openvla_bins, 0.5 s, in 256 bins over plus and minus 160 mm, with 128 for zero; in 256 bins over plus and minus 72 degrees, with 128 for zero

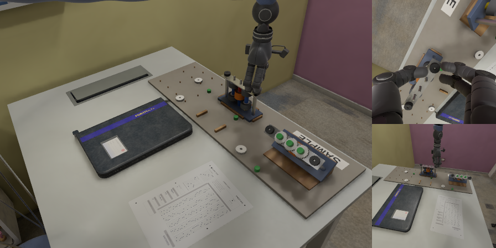R 249 -130 988, 6 77 64, -46 58 -67, 24, tips 0 -24 158, 15 23 160, -15 22 160. Base. Camera 705, -7 -76 -65

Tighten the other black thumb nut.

128 138 136 128 128 127 40 128 128 128 128 128 128 128 128 128 128 128 128
